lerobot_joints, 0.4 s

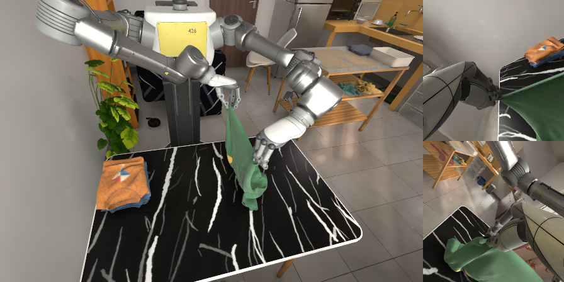R joints 103 42 -105 128 28 -21 62, 460 133 1037, 17 21 -96, 0 98 21, 0, tips 17 43 135, 27 54 136, 7 52 136, -11 52 132. L joints 68 47 -46 81 102 -64 -32, 751 133 1037, 5 -18 -98, -30 94 -19, 0, tips 20 -55 131, 28 -57 137, 6 -45 132, -11 -51 132. Torso joints 717. Base. Camera 1094 -113 1461, -71 20 -67, 23 97 4
{"right_j1.pos": 103.1, "right_j2.pos": 41.6, "right_j3.pos": -105.2, "right_j4.pos": 128.2, "right_j5.pos": 28.4, "right_j6.pos": -21.2, "right_j7.pos": 62.3, "right_grip.pos": 0, "right_thumb_x.pos": 17.2, "right_thumb_y.pos": 42.8, "right_thumb_z.pos": 134.8, "right_index_x.pos": 26.9, "right_index_y.pos": 54.3, "right_index_z.pos": 135.8, "right_middle_x.pos": 6.5, "right_middle_y.pos": 52.1, "right_middle_z.pos": 135.6, "right_ring_x.pos": -11.4, "right_ring_y.pos": 51.6, "right_ring_z.pos": 131.5, "left_j1.pos": 67.9, "left_j2.pos": 47.2, "left_j3.pos": -46.5, "left_j4.pos": 81.5, "left_j5.pos": 102.0, "left_j6.pos": -63.6, "left_j7.pos": -32.1, "left_grip.pos": 0, "left_thumb_x.pos": 19.6, "left_thumb_y.pos": -55.3, "left_thumb_z.pos": 130.5, "left_index_x.pos": 28.2, "left_index_y.pos": -56.8, "left_index_z.pos": 136.5, "left_middle_x.pos": 5.9, "left_middle_y.pos": -45.2, "left_middle_z.pos": 131.9, "left_ring_x.pos": -11.1, "left_ring_y.pos": -51.5, "left_ring_z.pos": 131.7, "t1.pos": 717.3, "forward.pos": 0.0, "left.pos": 0.0, "turn_left.pos": 0.0}

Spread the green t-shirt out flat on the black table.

{"right_j1.pos": 97.0, "right_j2.pos": 44.9, "right_j3.pos": -106.6, "right_j4.pos": 130.2, "right_j5.pos": 23.5, "right_j6.pos": -22.0, "right_j7.pos": 59.7, "right_grip.pos": 0, "right_thumb_x.pos": 24.2, "right_thumb_y.pos": 88.8, "right_thumb_z.pos": 106.8, "right_index_x.pos": 16.7, "right_index_y.pos": 27.1, "right_index_z.pos": 120.7, "right_middle_x.pos": 5.0, "right_middle_y.pos": 38.3, "right_middle_z.pos": 127.3, "right_ring_x.pos": -11.4, "right_ring_y.pos": 51.5, "right_ring_z.pos": 131.5, "left_j1.pos": 66.3, "left_j2.pos": 44.1, "left_j3.pos": -49.7, "left_j4.pos": 83.8, "left_j5.pos": 95.1, "left_j6.pos": -58.2, "left_j7.pos": -25.8, "left_grip.pos": 0, "left_thumb_x.pos": 23.3, "left_thumb_y.pos": -86.7, "left_thumb_z.pos": 110.1, "left_index_x.pos": 17.4, "left_index_y.pos": -27.1, "left_index_z.pos": 120.4, "left_middle_x.pos": 4.9, "left_middle_y.pos": -38.2, "left_middle_z.pos": 127.7, "left_ring_x.pos": -11.1, "left_ring_y.pos": -51.9, "left_ring_z.pos": 131.7, "t1.pos": 717.3, "forward.pos": 0.1, "left.pos": 0.0, "turn_left.pos": 0.0}
